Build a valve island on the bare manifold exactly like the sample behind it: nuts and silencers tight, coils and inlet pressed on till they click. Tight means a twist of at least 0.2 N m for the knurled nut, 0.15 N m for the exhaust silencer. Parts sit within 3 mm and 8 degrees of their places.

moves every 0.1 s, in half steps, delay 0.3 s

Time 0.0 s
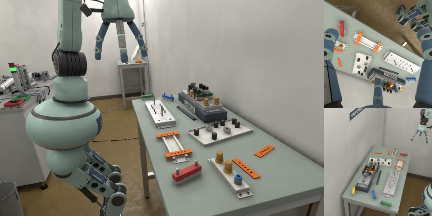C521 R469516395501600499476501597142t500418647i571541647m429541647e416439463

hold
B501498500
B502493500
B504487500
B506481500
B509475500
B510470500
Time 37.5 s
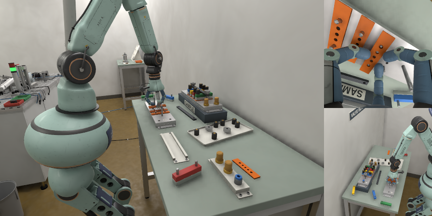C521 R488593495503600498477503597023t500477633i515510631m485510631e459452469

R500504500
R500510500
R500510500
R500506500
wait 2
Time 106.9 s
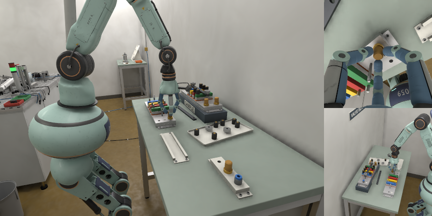C521 R505585456501600500422501437023t500481646i517510646m483511646e457450459

R500498500500384500500
R500500500500384500500
R500500500500386500500
R500500500500384500500
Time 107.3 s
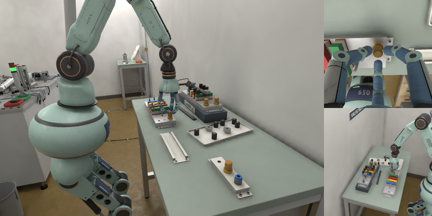C521 R505584456501600500492500400025t500480647i518510647m482511646e456449459

R500500500500382500500
R500500500500382500500
R500500500500386500500
R500500500500384500500
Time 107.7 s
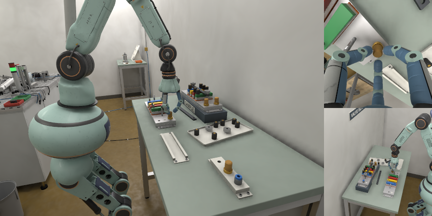C521 R505584456502600500571499430025t500480647i518510647m482511646e456449459

R500500500500386500500
R500500500500384500500
R500500500500384500500
R502500501498384499500
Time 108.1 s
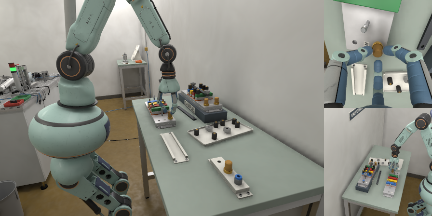C521 R505584456502600500600498509025t500480647i518510647m482511646e456449459

R502500501498384499500
R500500500499382502500
R498500499499384502500
R500500500500384500500
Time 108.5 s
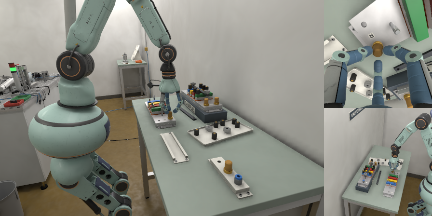C521 R505584456502600500557499582025t500480647i518510647m482511646e456449459

R500500500500384500500
R500500500500384500500
R500500500500384500500
R500508500500384500500
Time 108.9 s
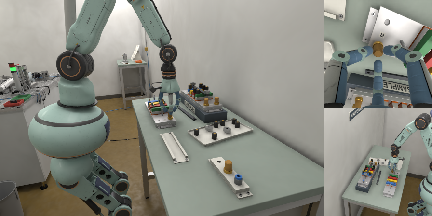C521 R505584456501600500473500596025t500480647i518510647m482511646e456449459

R500514500500390500500
R500510500500430500500
hold
hold
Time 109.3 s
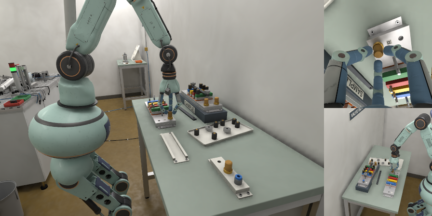C521 R505586456500600500410500543025t500480647i518510647m482511646e457450459

R500500500500500500500
hold
Rt500506500i496498500m504497500
R500500500500502500500
R500500500500506500500t500506500i496498500m504497500
R500500500500512500500i499500500m504497500
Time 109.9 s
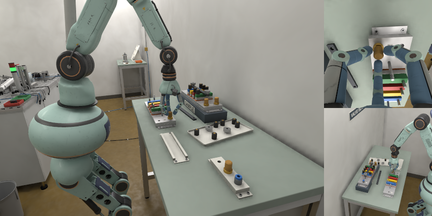C521 R505586456500600500405500533025t500480647i518510647m482511647e458450459

R500500500500524500500t500503498i496498498m503498498
R500502500500558500500t500508496i490494495m509495495
R500502500500592500500t500512493i484491491m514492491
R500500500500608500500t500512494i484492491
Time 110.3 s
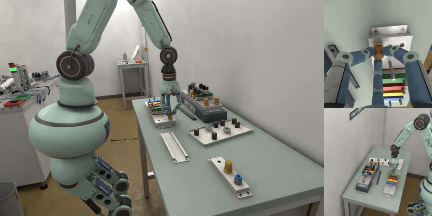C521 R505586456500600500408500539017t500485647i516509647m486508647e457450459

R499500502500610500500t500513493i482492490m514491491
R499500502500608500500t500512494
R499498502500610500500i482493491m514491492
R499498502500610500500
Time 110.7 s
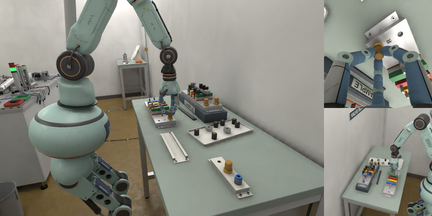C521 R505586456501600500453500588014t500486646i515507646m487508646e458450459

R499500502500610500500
R501500502500610500500
R501498502500612500500
R501498502501610498500
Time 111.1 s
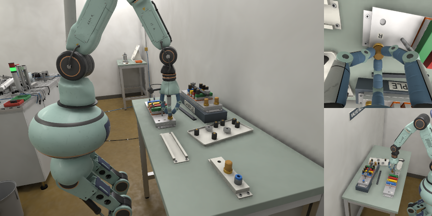C521 R505586456501600500533500595014t500486646i514507646m487507646e458450459

R501500502501610498500
R501500502500612500500
R504498501500610500500
R504500501500610500500
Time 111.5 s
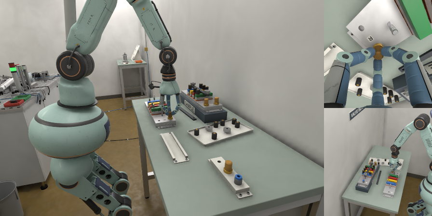C521 R505586456501600500592499540014t500486646i514507646m487507646e457450459

R504500501500612500500
R504498501501608498500
R504500501499610498500
R502500501500610500500
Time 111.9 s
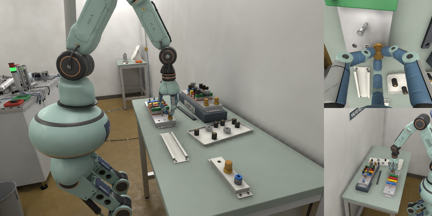C521 R505586456501600500591499459014t500486646i514507646m486507646e458450459

R502498501500610500500
R502500499500610500500
R502500499500608500500
R502498499500610500500
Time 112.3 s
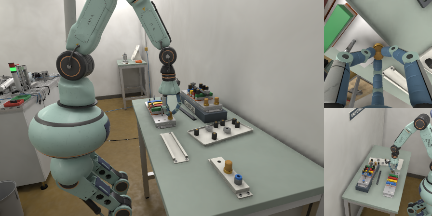C521 R505586456501600500531500405014t500486646i514507646m487507646e458450459

R502500501498610499500
R502500501498612499500
R501498498500602500500
R501500498500562500500
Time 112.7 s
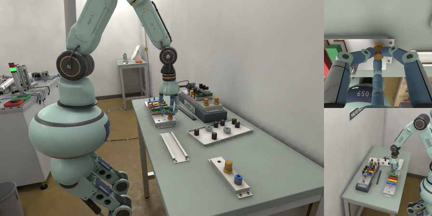C521 R505586456500600500452500412014t500486646i514507646m486507646e458450459

R500500500500522500500
hold
hold
R500498500500498500500t500506497i491497496m508496496
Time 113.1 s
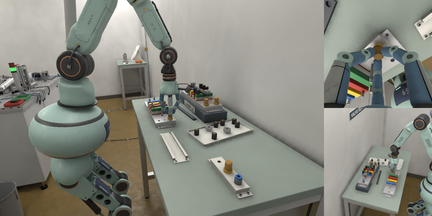C521 R505586456500600500411500455014t500486646i514507646m486507646e458450459

R500498500500496500500t500501500i499500500m501500500
R500500500500494500500t500498500i502501500m498501500
R500500500500490500500t500496500i503502500m497502500
R500498500500478500500t500496499i503502499m497502499
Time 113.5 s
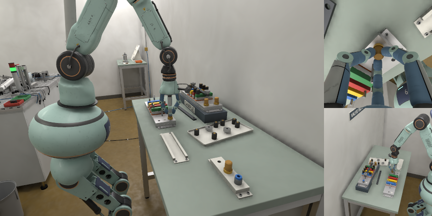C521 R505586456500600500411500454015t500486646i514508647m486507646e458450459

R500494500500462500500t500497500
R500490500500432500500t500498500i501501500m499501500
R500490500500406500500t500498501
R500494500500396500500
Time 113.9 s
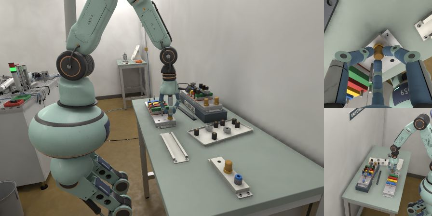C521 R505586456501600500418500443022t500482646i517510646m483509646e457450459

R500498500500394500500t500499500
R500500500500392500500
R500500500500392500500
R500500500500392500500
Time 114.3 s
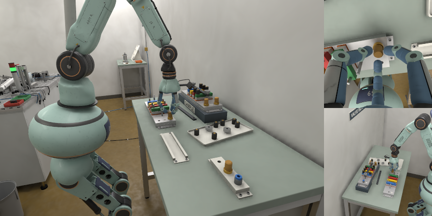C521 R505584456501600499473500404025t500480647i518510646m482510646e456449459

R500500500500394500500
R500500500500392500500m499500500
R500500500500392500500
R500500500500392500500
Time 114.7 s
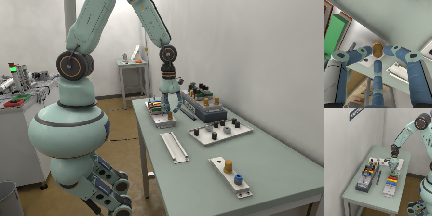C521 R505584456501600499552499414025t500479646i518510646m482510646e456449459

R500500500500392500500
R501500498499392502500
R501500498499390502500
R500500500500392500500
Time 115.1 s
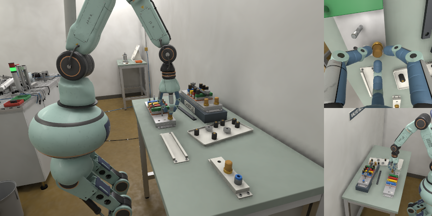C521 R505584456502600500598498479026t500479646i518510646m482510646e456449459

R499500502500392500500
R500500500500392500500
R500500500500392500500
R500500500500392500500
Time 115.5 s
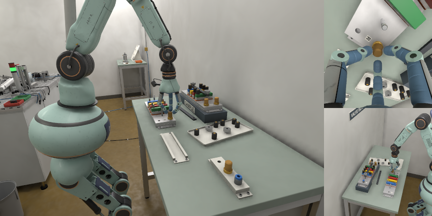C521 R505584456501600500582499557026t500479646i518510646m481510646e456449459

R500500500500392500500
R500500500500392500500
R500500500500392500500
R500500500500390500500
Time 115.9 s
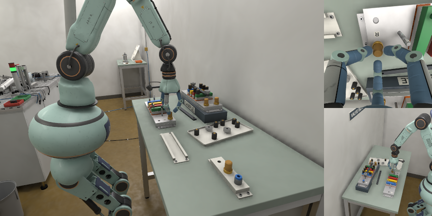C521 R505584456501600500515499599026t500479646i518510646m481510646e456449459

R500502500500392500500
R500508500500392500500
R500514500500400500500
R500510500500436500500
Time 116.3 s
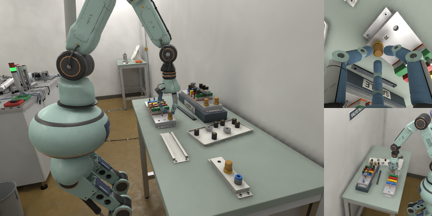C521 R505584456501600500438500579026t500479646i518510646m481510646e456449459

hold
hold
hold
Rt500504500i496498500m504498500
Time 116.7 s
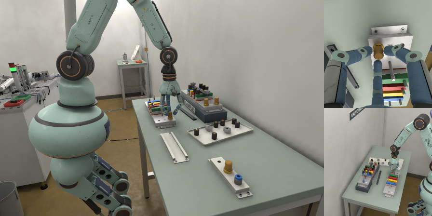C521 R505586456500600500405500532026t500479646i518510646m481510646e458450459

R500500500500506500500
R500500500500512500500t500504500i496498500
R500500500500524500500t500505500i498499500m504498500
R500500500500558500500i500500499m504498500
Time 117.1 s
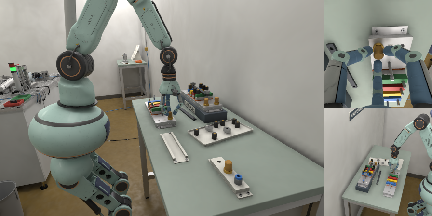C521 R505586456500600500406500533020t500482646i516509647m484509646e458450459

R500500500500592500500t500499500m502499500
R500502500500606500500t500504498i492496497m505497497
R500502500500610500500t500509495i486492493m511493493
R500500500500610500500t500514493i482490491m515491491
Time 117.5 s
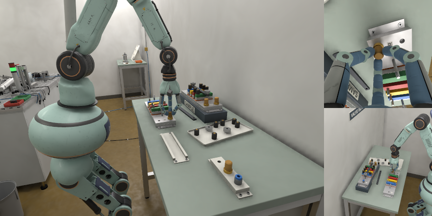C521 R505586456501600500427500569018t500484647i516509647m486508647e458450459

R500500500500612500500m514491491
R500500500500610500500
R500498500500610500500m513491492
R499498502500610500500
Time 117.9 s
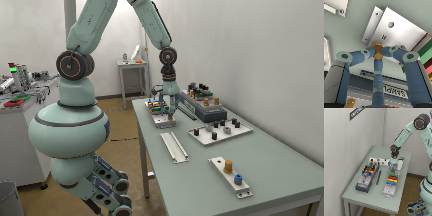C521 R505586456501600500502499600014t500485646i514507646m488508646e458450459

R499500502500610500500
R500500500500612500500
R502498501500610500500i485492492
R501498502500610500500
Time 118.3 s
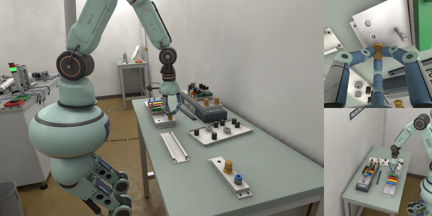C521 R505587456501600500575499566014t500485646i513507646m487507646e458450459

R501500502500612500500
R502500501500612500500
R502498501500610500500
R502500501501610498500
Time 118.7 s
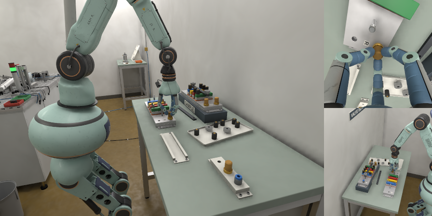C521 R505587456501600500599499489014t500485646i513507646m487507646e458450459

R502500501501610498500
R502498501500610500500i486491492m514490491
R502500501500612500500
R502500501500610500500
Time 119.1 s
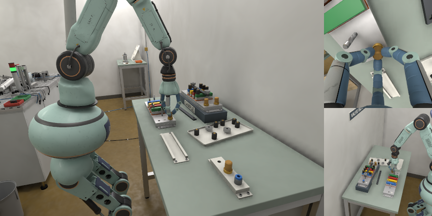C521 R505587456501600500559499419014t500485646i513508646m487507646e458450459

R502498501500610500500
R502500501500610500500
R502500501498608499500
R502498501498612499500
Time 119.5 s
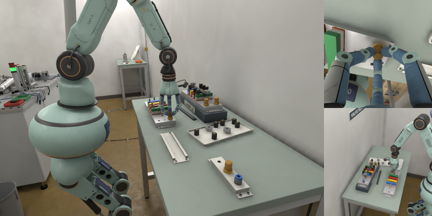C521 R505587456501600500479500402014t500485646i513508646m487507646e458450459

R502500501500602500500
R502500501500564500500
hold
hold
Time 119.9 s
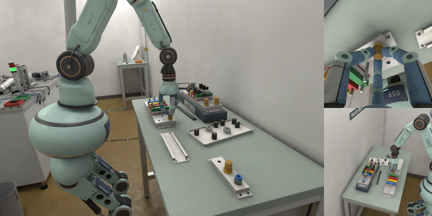C521 R505587456500600500415500447014t500485646i513508646m487507646e458451459

hold
R502498501501498498500t500507497i493495496m507495496
R502498501501494498500t500501500i499500500m501500500
R502500501500492500500t500498500i502501500m498501500
R502500501500490500500t500496500i503502500m497502500
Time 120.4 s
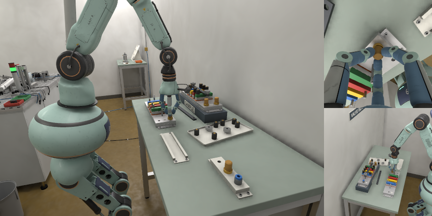C521 R505587456500600500410500456014t500485646i513508646m487507646e458450459

R500496500500478500500m497501499
R500494500500462500500t500497500i502500500
R500492500500430500500
R500490500500402500500t500499500i501500500m499501501
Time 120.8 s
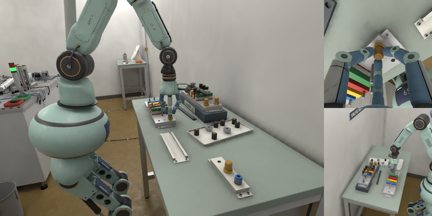C521 R505586456501600500413501450021t500482646i516510647m484509646e458450459

R498494499500392500500t500499500
R498498499499390502500m499501501
R500500500499390502500
R502500501500388500500i501500500
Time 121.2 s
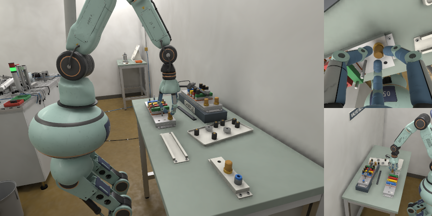C521 R505585456501600500456500410024t500480647i517510647m482510646e456449459

R500500500500388500500
R500500500500388500500
R500500500502388501500
R501500498502390501500
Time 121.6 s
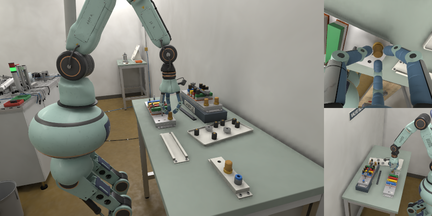C521 R505585456501600499537499407025t500479647i518510647m482510647e456449459

R501500498500386500500
R500500500500388500500
R499500502500390500500
R500500500500390500500
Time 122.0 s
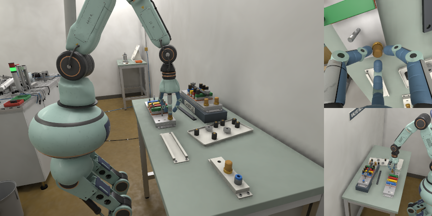C521 R505585456501600500594499466026t500479647i518510647m482510647e456449459

R500500500500388500500
R500500500500388500500
R500500500498388499500
R500502500498388499500
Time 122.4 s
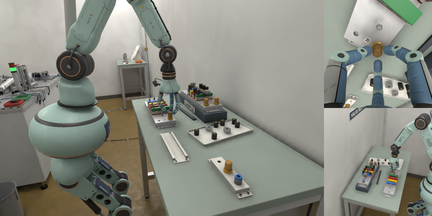C521 R505584456501600500588499547026t500479647i518510647m482510647e456449459

R500508500500388500500
R500514500500396500500
R500510500500434500500
hold
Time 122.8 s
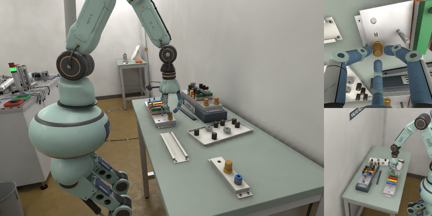C521 R505585456501600500523500597026t500479647i518510647m482510647e457450459

R500500500500496500500
hold
hold
Rt500505500i496498500m504497500
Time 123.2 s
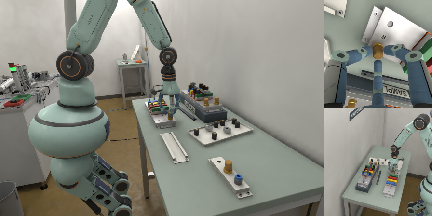C521 R505587456501600500484500599026t500479647i518510647m482510647e458450459

hold
Rt500505500i495498500m505497500
Ri495498500m505498500
Rt500500499i499500500m505498500
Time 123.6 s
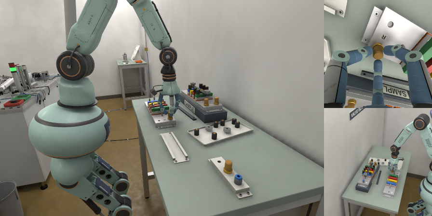C521 R505587456501600500483500599020t500483647i516509647m484509647e458450459

Rt500504498i495497497m505497497
Rt500511495i487492492m513493492
Rt500516492i480489487m518490487
R500500500500502500500t500513494i484491491m515492491
R500498500500514500500
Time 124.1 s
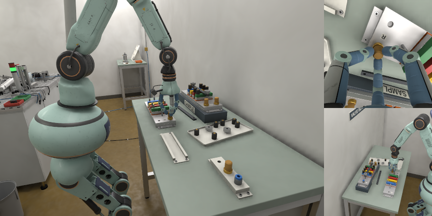C521 R505587456501600500484500599015t500484646i514508647m487507647e458450459

R500498500500532500500i485491492m514492492
R500498500500564500500t500512495
R500498500500592500500
R500500500500606500500t500513494i483490490m515490490
